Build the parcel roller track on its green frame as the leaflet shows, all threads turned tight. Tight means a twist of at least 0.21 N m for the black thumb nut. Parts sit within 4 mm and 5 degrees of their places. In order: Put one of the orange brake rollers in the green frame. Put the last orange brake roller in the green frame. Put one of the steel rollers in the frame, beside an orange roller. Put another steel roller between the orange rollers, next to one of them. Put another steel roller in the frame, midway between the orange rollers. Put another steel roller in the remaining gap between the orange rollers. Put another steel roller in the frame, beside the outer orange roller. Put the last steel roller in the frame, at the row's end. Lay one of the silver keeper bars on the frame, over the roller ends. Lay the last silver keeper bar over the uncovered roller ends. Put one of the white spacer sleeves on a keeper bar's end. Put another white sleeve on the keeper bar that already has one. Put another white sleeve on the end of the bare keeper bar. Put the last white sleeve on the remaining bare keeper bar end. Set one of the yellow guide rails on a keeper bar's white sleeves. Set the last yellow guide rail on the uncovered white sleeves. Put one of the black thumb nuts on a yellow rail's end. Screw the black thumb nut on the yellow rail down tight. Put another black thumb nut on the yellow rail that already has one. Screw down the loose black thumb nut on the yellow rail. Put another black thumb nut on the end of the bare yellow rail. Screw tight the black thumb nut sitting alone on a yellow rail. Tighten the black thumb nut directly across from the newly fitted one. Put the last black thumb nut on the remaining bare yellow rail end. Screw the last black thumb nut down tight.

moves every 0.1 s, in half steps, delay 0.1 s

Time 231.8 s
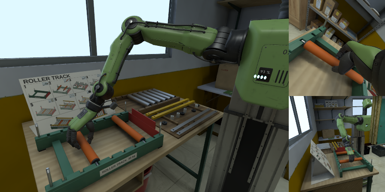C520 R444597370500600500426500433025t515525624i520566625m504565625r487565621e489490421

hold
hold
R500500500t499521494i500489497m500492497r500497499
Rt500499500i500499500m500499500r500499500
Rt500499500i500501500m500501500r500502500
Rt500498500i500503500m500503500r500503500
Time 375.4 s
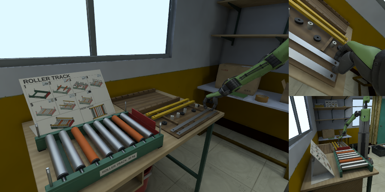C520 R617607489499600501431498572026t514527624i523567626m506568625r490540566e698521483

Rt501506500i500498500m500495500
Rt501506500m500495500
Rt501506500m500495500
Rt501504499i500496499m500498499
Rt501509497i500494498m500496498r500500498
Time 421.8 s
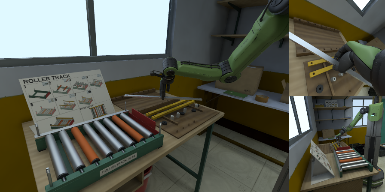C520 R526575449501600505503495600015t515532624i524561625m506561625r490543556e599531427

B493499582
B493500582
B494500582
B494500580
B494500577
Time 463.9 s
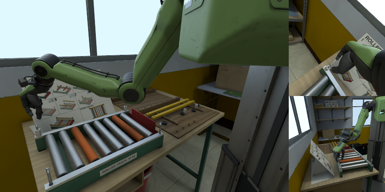C520 R397571377500600500408500539017t515524625i515569625m506543574r490540566e492539372

B489500514
B482500524
R505496497500500500500 B474499534
B467499544
R501498497 B461498552
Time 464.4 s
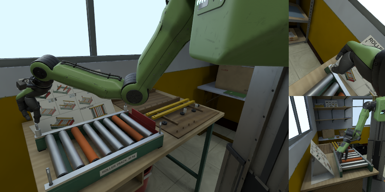C520 R400572368500600500406500533017t515524625i515569625m506543574r490540566e495539369

B455497559
B449497565
B445496569
R504498500 B442496574
B439495578
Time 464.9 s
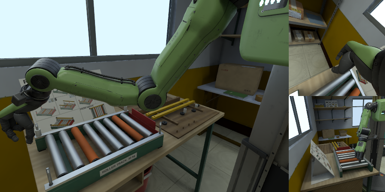C520 R415572336500600500401500511017t515524625i515569625m506543574r490540566e508539359

R500500500500500500500 B438495580
B438495579
B437495578
B438495578
R501500502 B441495575
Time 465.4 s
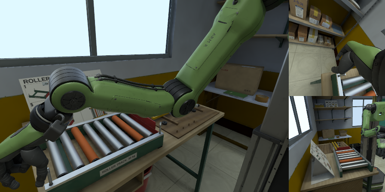C520 R447571301500600500402500480017t515524625i515569625m506543574r490540566e528539351

B444496570
B448496564
B453497559
B458497552
R497502499 B464498544
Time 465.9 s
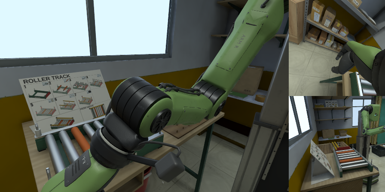C520 R482571281500600500411500455017t515524625i515569625m506543574r490540566e547539349

B471498536
B478499527
R499502498 B485499518
R498502501 B493499508
B496499500
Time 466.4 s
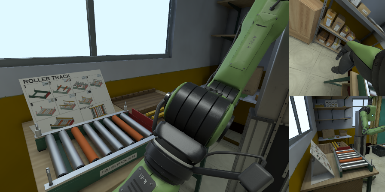C520 R500571275500600500417500444017t515524625i515569625m506543574r490540566e557539351

B491499491
B482499481
B472500468
R503494510 B463501455
B455502445
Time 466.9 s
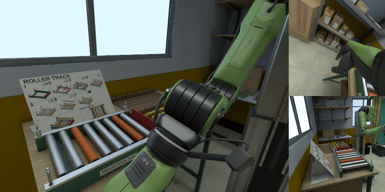C520 R500572287500600500415500448017t515524625i515569625m506543574r490540566e560539362

R500498504500502500500 B448502438
B443503433
B439504426
B435505422
B432506421
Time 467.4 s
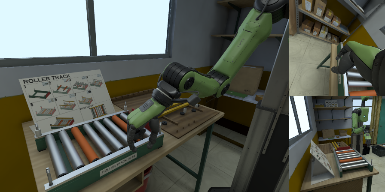C520 R503572344500600500405500468017t515524625i515569625m506543574r490540566e577539403

B430506421
B430506422
B432506425
B434506428
B438505434
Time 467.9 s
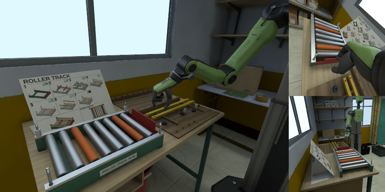C520 R525571415500600500400500497017t515524625i515569625m506543574r490540566e613539450

B443505441
B449504448
B457503456
B465503465
R495502496500500500500 B473502473
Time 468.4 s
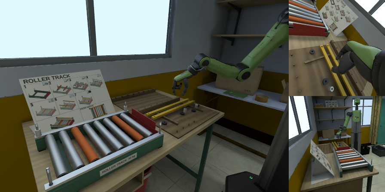C520 R557571463500600500402500519017t515524625i515569625m506543574r490540566e650539478

B481502483
R495502496 B491502492
hold
hold
hold
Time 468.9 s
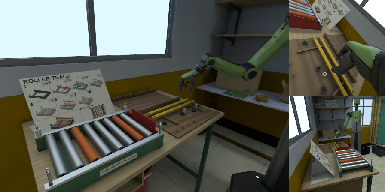C520 R567571474500600499403500525017t515524625i515569625m506543574r490540566e661539483

hold
hold
hold
hold
hold
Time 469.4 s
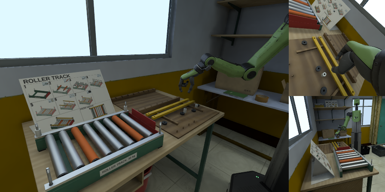C520 R567571475500600500403500525017t515524625i515569625m506543574r490540566e661539484

hold
R503504501 B500500500
R505528502500498500500
R509554504500496500500
R514576504500496500500
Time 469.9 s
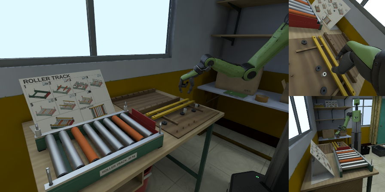C520 R567574475500600500403500525017t515524625i515569625m506543574r490540566e662540484

R519586506500494500500
R519578506
R516562505500496500500
R508534502
hold
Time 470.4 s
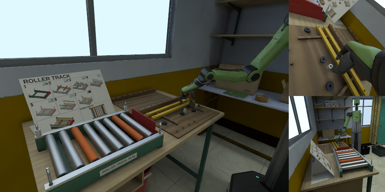C520 R571594476500600500402500521017t515524625i515569625m506543574r490540566e668542484

hold
hold
hold
R500512500
R499524498499498503500
R499528498
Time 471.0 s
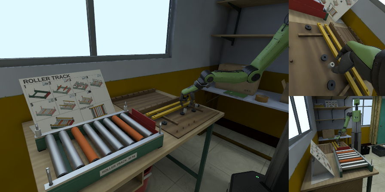C520 R571597476500600500402500520017t515524625i515569625m506543574r490540566e668543483

R500530500500498500500
R499526498
R499520498500498500500
R500510500
hold
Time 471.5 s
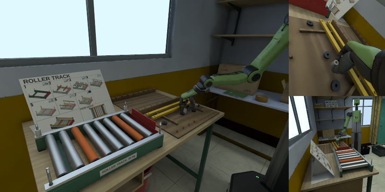C520 R571604476500600500402500518017t515524625i515569625m506543574r490540566e668543482

hold
Rt500506499i500497500
Ri500496500
Rt500505500
Rt500503500i500496500
Rt500503500i500496500
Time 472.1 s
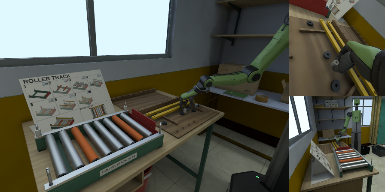C520 R571604476500600500402500518010t516530624i516566625m506543574r490540566e668543482

Rt500504500i500496500
Ri500496500
Rt499499500i499499500
Rt500503499i500496499
Rt500508497i501492497m500500497r500500498
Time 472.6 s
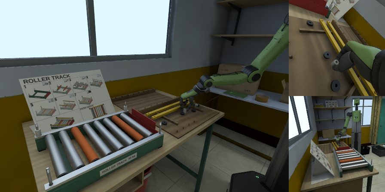C520 R571604476500600500402500518007t515531625i515562626m506543574r490540566e668543482

Rt501512497i502490497r500500497
Rm501500497r500500497
Ri501490497m501500497r500500497
Rm500500497r500500497
Rm500500497r500500497
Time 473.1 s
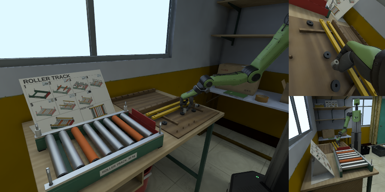C520 R571604476500600500402500518004t515534624i515561625m507543569r490540562e668543482

R500498500
R500484500m500500497r500501497
R501466497500502500500
R499446489m500500497
R496434480500498500500m500501498r500501499
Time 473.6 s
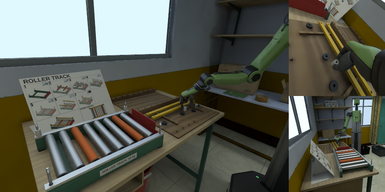C520 R571599476500600500402500519004t515533624i515561625m507544565r490541557e668543483

R495426469502494499500
R496422459499494498500
R501422459499494498500m500501499r500501499
R505424463500492500500
R506436469500492500500
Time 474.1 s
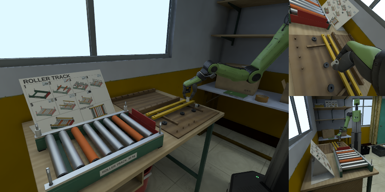C520 R571578467500600500401500514005t515533624i515561625m507545563r490542556e667542480

R507450476
R506472486
R502492495500498500500
hold
hold
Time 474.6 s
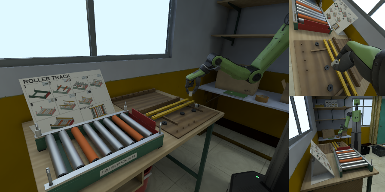C520 R572569463499600500401499511005t515533624i515561625m507545563r490543556e665542478

hold
B504500502
B510500505
B518500507
B525500509
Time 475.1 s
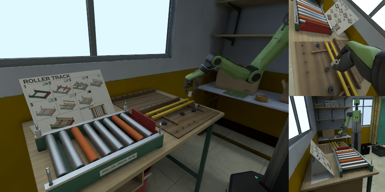C520 R570569460499600500400499509005t515533624i515561625m507545563r490543556e663542477

B532500511
B538500514
B544500517
B550501521
B555501525
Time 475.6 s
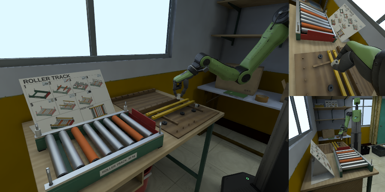C520 R548569447499600500400499504005t515533624i515561625m507545563r490543556e643542469

B560501526
B564501527
B567502530
R499500498 B568502531
B570502531
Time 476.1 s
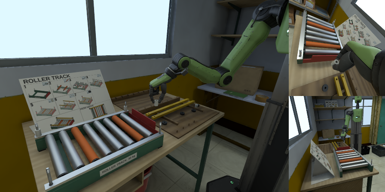C520 R514570418500600500400500493005t515533624i515561625m507545563r490543556e607542452

B571502531
B572502531
B571502531
B570502531
B567502530
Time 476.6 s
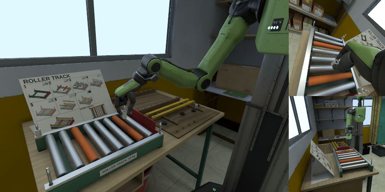C520 R479570383500600500402500481005t515533624i515561625m507545563r490543556e568542427

B564502528
B561502526
B557501524
B552501522
B546501521
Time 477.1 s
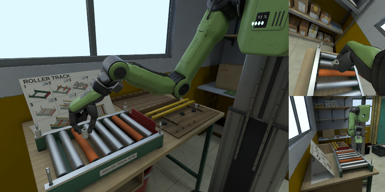C520 R453570349500600500404500471005t515533624i515561625m507545563r490543556e536542401

R503498501500500500500 B541501518
R504498503 B534501514
B528501512
B520500508
B513500505
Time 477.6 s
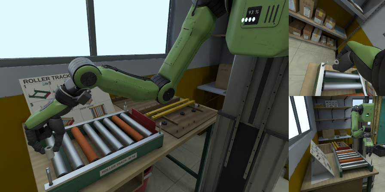C520 R440570328500600500406500465005t515533624i515561625m507545563r490543556e518542383

B506500503
hold
hold
hold
hold
